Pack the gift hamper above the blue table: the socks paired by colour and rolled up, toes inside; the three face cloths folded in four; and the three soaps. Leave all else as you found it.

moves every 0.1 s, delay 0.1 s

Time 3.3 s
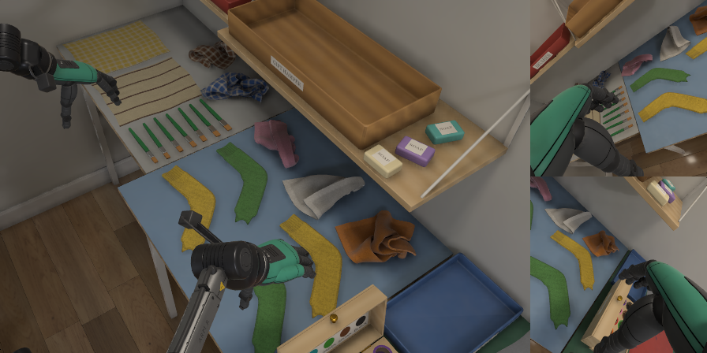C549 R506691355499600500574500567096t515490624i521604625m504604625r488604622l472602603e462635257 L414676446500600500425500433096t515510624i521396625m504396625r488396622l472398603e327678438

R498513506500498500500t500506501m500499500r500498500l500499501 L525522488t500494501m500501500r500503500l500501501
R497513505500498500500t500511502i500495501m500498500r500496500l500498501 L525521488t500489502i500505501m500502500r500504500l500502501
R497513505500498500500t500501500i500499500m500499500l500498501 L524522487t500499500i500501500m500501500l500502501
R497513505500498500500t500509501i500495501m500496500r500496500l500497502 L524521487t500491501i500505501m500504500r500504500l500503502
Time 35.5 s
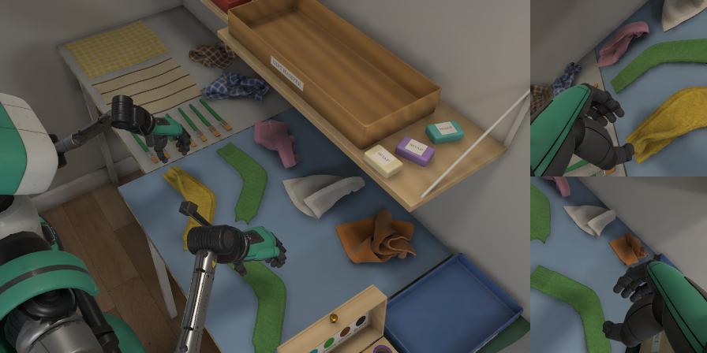C549 R498726387500600500576500565044t514518624i521576625m504576625r487577622l472579609e461696289 L442746485499600500421499439041t515481624i521425626m504425625r488424622l473423609e354747485

R498500502
R499499501500499500500
R500499500
hold
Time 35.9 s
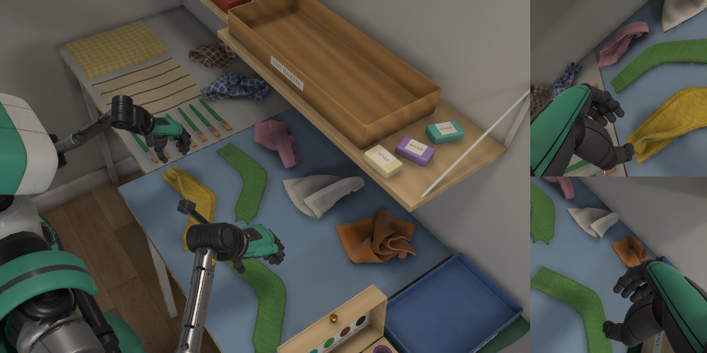C549 R497726388500600500575500566044t514518624i521576625m504576625r487577622l472579609e462697290 L442746485499600500421499439041t515481624i521425626m504425625r488424622l473423609e354747485

hold
R500502499 L501499498500503500500
R501504498 L503499495500507500500i500501500r500501500
R502506498 L504499492500511500500
R502507497m500499500 L504500489500515501500t500499500l500501500
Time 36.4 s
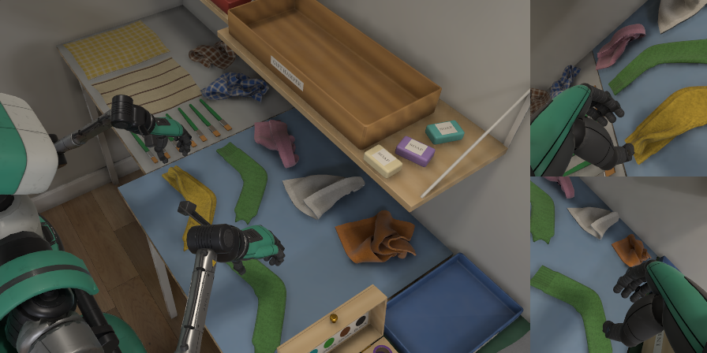C549 R498727388500600500575500566044t514518624i521576625m504576625r487577622l472579609e461696290 L442746484499600500418499443041t515481624i521425626m504425625r488425622l473423609e354747485

R502507497 L504499488500516501500m500501500
R502507497 L505499488500516501500i500501500r500501500
R503508497 L505499488500516501500t500496500i500503500
R503508497 L505499488500516501500t500499500i500501500m500501500r500501500l500501500
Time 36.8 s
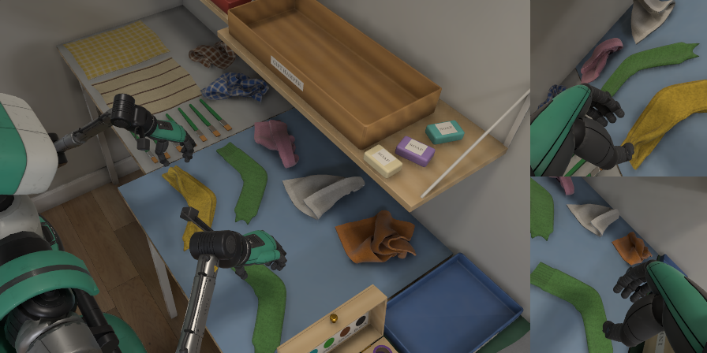C549 R499730387500600500575500566044t514517624i521576625m504576625r487577622l472579609e460695288 L444746479497600500406498465039t515480624i521427626m504426625r488426622l473424609e355746485

R502507497 L505499488500516500500t500497500i500502500m500501500
R502507497t501501500 L504500488499516500500t500501500i500500499r500501500l500501500
R502507497 L504500487499516501500t500500501i500500499
R502507497 L504499487500516501500t500501500i500501500r500501500l500501500
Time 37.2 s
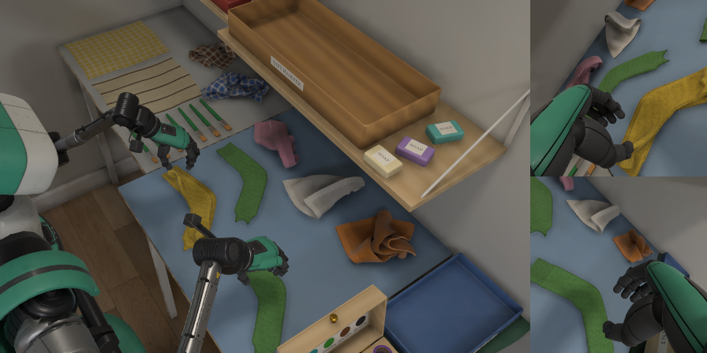C549 R500733385500600500575500566043t515518624i521576625m504576625r487577622l472579609e458695287 L446746474497600500401497488035t515478624i521429625m504427625r488427622l473425609e357745485

R502507497 L504499488500516501500t500495499i500503500m500501500
R502507497 L504500488500516501500t500499500i500500501m500502500r500501500l500501500
R502506497 L504500487500516501500t500497500i500499500m500501500l500501500
R502506497t500501500r500499500l500499500 L504499487500516501500t500501500i500499500r500501500l500501500
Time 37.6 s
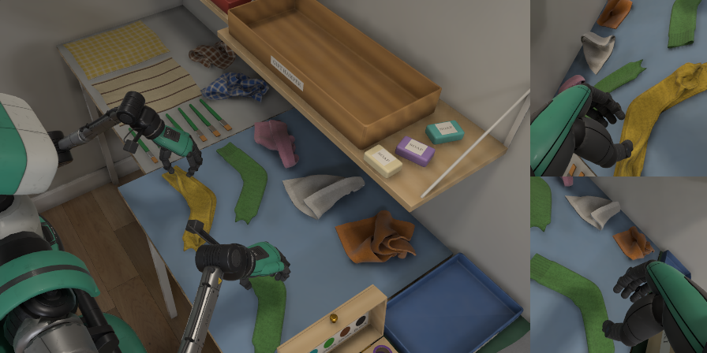C549 R501736384500600500575500566043t515518624i521576625m504576625r487577622l472579609e458694286 L448746470495600502400495509032t515476624i521430625m504428625r488428622l472425609e359745486

R502506497t500501500i500499500 L504499488500516501500m500501500l500501500
R502506498t499500500 L504500488500516501500t500501500i500499500m501500500r500501500l500501500
R502506498t500499500 L503500488499516501500t500495500i500502500m500501500l500501500
R502506497 L503500488499516501500t500499500i500502500m500501500r500501500l500501500
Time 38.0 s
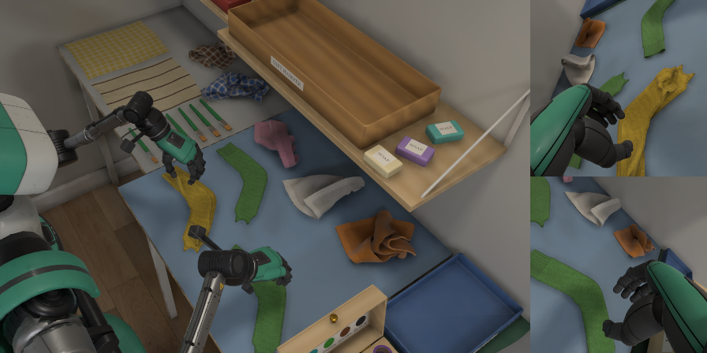C549 R502739383500600500575500566042t515519624i521575625m504576625r487576622l473578609e457694286 L450746464494600503406494535033t515477624i521429625m504429625r488429622l472427609e364743485

R502505497 L503499487500516500500t500496500i500502500m500502500
R501505498 L503500487501516500500t500502500m500501500
R501505498 L503501487501516500500
R502505497 L503502487501516501500r500501500l500501500
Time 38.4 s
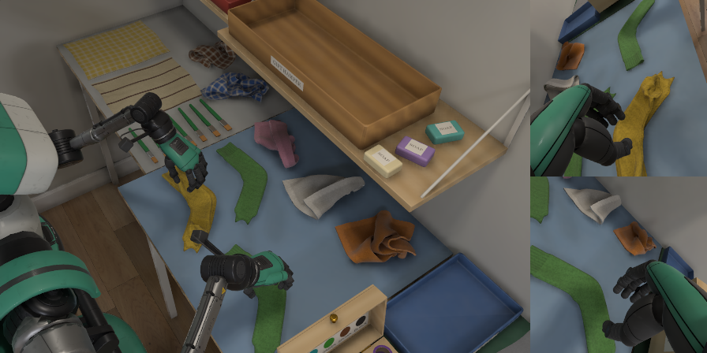C549 R503741382500600500575500566043t515518624i521575625m504576625r487576622l473578609e456693285 L451746459495600504416493553028t515474624i521431625m504431625r488429622l472427609e367742485

R502505497 L503502487501516501500
R502505497 L503502487501516501500
R501505498 L503503487501516500500
R501504498 L502503487501516500500i500499500
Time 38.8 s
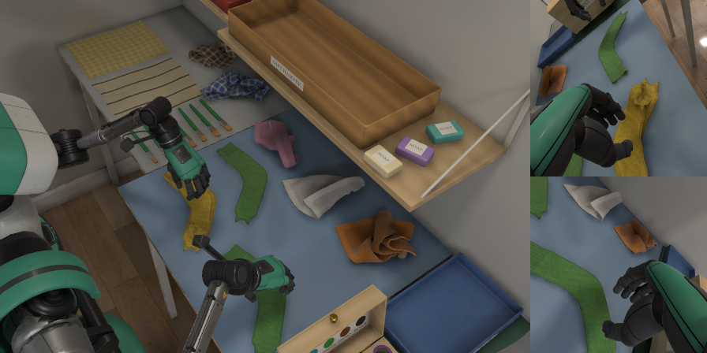C549 R504744381500600500575500566043t515518624i521575625m504576625r487576622l473578609e455693284 L453747453495600507433491574030t515476624i521431625m504431625r488430622l472428609e374741483

R501504497 L502504487500516501500t500496500i500502500m500501500
R502504497 L502505487500516501500t500499500i500501500
R502505497 L502505487501516500500t500496500i500502500m500501500
R501505497e499502498 L502505487501516500500t500501500i500499500l500501500
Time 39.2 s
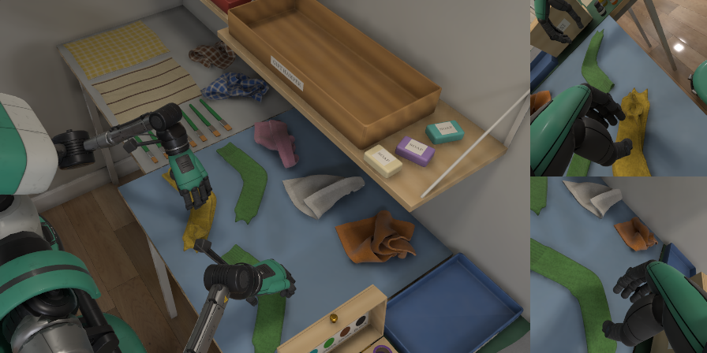C549 R504746380500600500575500566043t515518624i521575625m504576625r487576622l473578609e455692284 L454749448496600509452490587027t515474624i521432625m504431625r488430622l472428609e378740482

R501504497e499503499 L502506487501516500500i500499500
R501503498 L502506486501516501500e511494498
R501503498 L502506486501516501500e510489502
R501504497 L501507487501516500500r500501500e510491500
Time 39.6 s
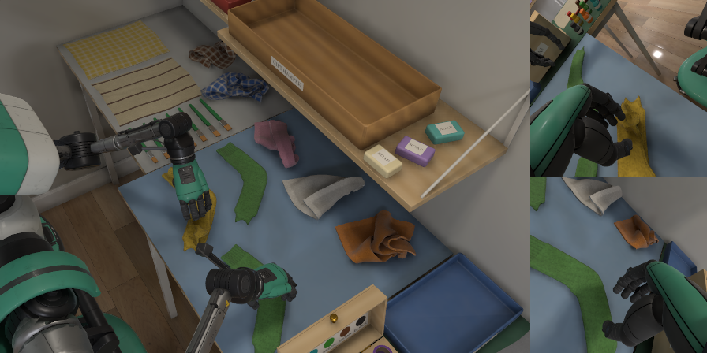C549 R505748379500600500575500566043t515518624i521575625m504576625r487576622l473578609e454693284 L455751442498599512474488596028t515475624i521431625m504432625r488430622l472429609e383737481

R501505497 L501508487501516500500i500501500e510496496
R501504497 L501507486501516500500e511493497
R501503498 L501507487501516501500e511490499
R501503498 L501507487501516501500i500499500e511491497
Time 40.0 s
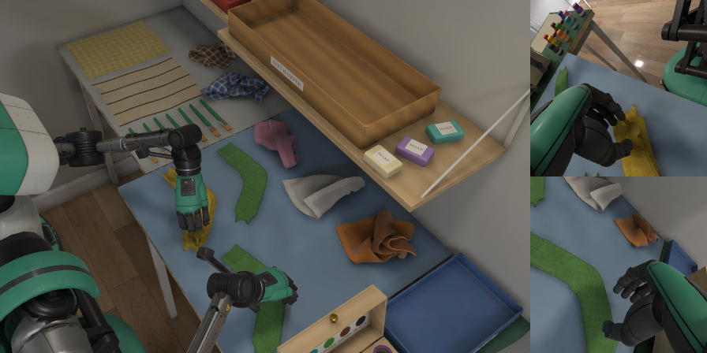C549 R505750378500600500575500566043t515518624i521575625m504576625r487576622l473578609e453693283 L456754436501599513498487599028t515475624i521432625m504432625r488431621l472429609e388734480

R500502498 L501505489500513500500t501496500i500502500m500501500
R500501498 L501504492500509500500t500501500i500499500m500499500
L500502496t500496500i500502500m500501500
R500500500 Lt500501500i500499500m500500501
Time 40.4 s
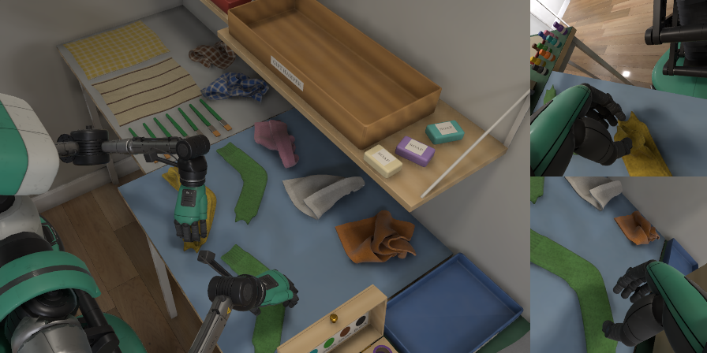C549 R506751377500600500575500566043t515518624i521575625m504576625r487576622l473578609e453692283 L456757432502599514514486598026t515473624i521432625m504432625r488431621l472429609e390733478

L500500501500500500500m500501500
hold
hold
L499502499i500501500
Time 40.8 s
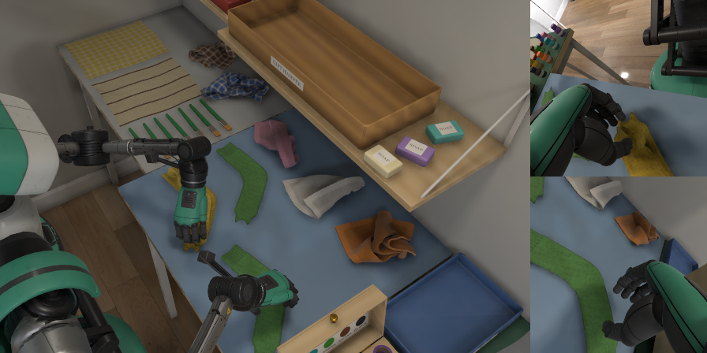C549 R506751377500600500575500566043t515518624i521575625m504576625r487576622l473578609e453692283 L457757432502599514515486598027t515474624i521432625m504433625r488431621l472429609e391733478

L499506499
L499510499m500499500
L500513499
L500514499
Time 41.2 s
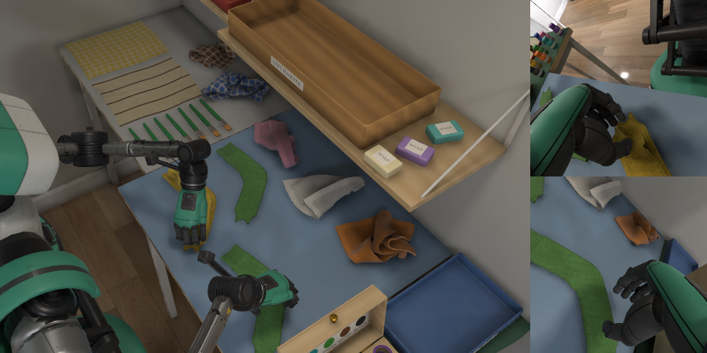C549 R506751377500600500575500566043t515518624i521575625m504576625r487576622l473578609e453692283 L456759432502599514515486598026t515474624i521432625m504432625r488431621l472429609e390734478

L499514499
L499511499500501500500
L499508499
L500504499
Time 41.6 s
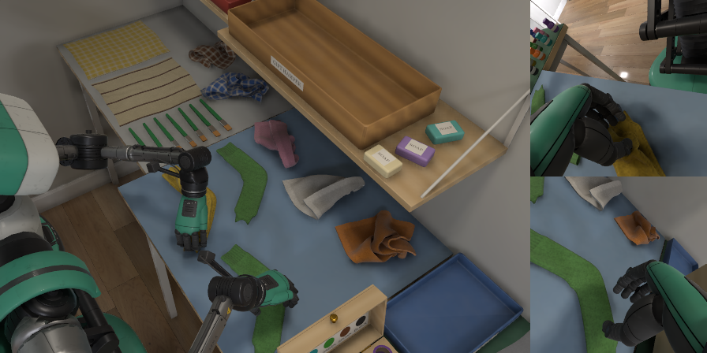C549 R506751377500600500575500566043t515518624i521575625m504576625r487576622l473578609e453692283 L456765431502599514515486598027t515474624i521433625m504432625r488431621l472429609e389736477

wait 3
L500500500
L500501500
L500502500
L499502501
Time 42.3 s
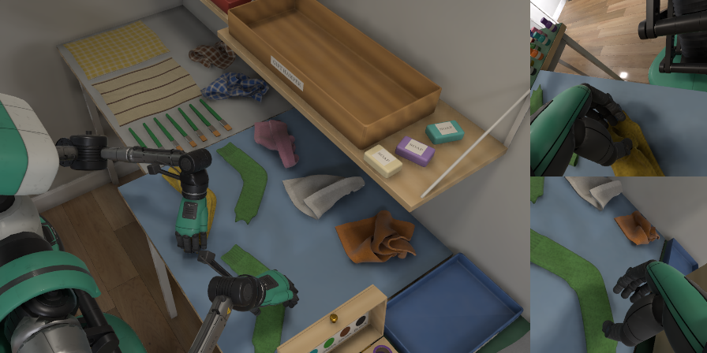C549 R506751377500600500575500566043t515518624i521575625m504576625r487576622l473578609e453692283 L456766431502599514516486598027t515474624i521433625m504432625r488431621l472429609e388737477

Li500499500
L500502501
hold
Li500499501
hold
Li500498501
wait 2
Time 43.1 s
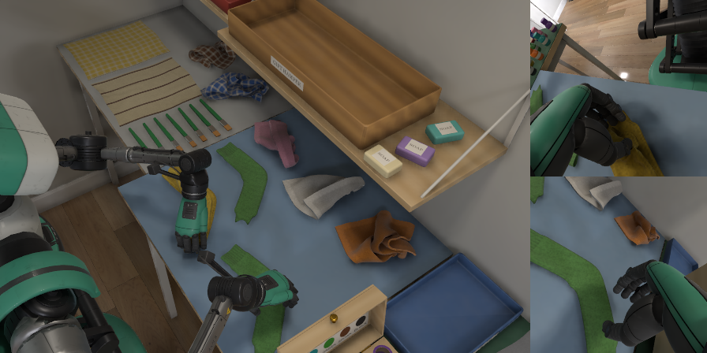C549 R505751377500600500575500566043t515518624i521575625m504576625r487576622l473578609e453692283 L456766431502599513516486598026t515474624i521433625m504432625r488431621l472429609e388737477

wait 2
Li499500500r500505500l500505500
Lt501493499i500504500m500502500r500506500l500507500
Lt501487497i500507498m500503499
Lt501484496i500508498m500505499r500503500
Lt501487496i500507498m500504499r500503500l500502500
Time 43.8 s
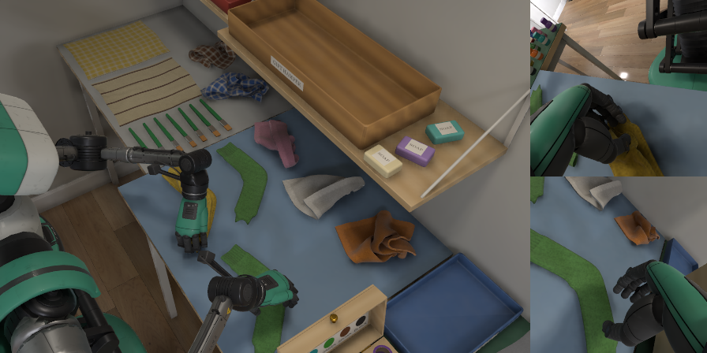C549 R506751377500600500575500566043t515518624i521575625m504576625r487576622l473578609e453692283 L456767431502599513516486598010t516462622i521440624m504435624r488437622l472436609e388737477

Lm500503500l500502500
Lt500496499i500503500m500503500r500503500l500503500
Li500502500
L500501500t500497500i500503500m500503500r500503500l500503500
Li500504499
